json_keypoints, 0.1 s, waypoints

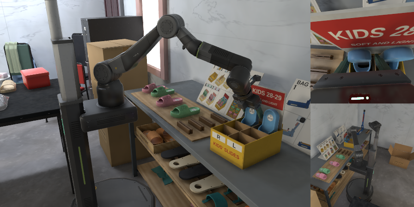R 584 -525 150, 56 12 -82, 17 -99 -3, 76. Base. Camera -251 -1360 621, 37 86 -35, 91 -40 -4
{"arm": {"points": [517.0, -539.8, 248.3, 576.0, -477.9, 151.5, 592.1, -572.1, 148.3]}, "base": [0.0, 0.0, 0.000]}

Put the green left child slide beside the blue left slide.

{"arm": {"points": [512.5, -539.5, 260.3, 571.8, -477.5, 163.7, 587.9, -571.8, 160.5]}, "base": [-0.1, -0.1, 0.000]}
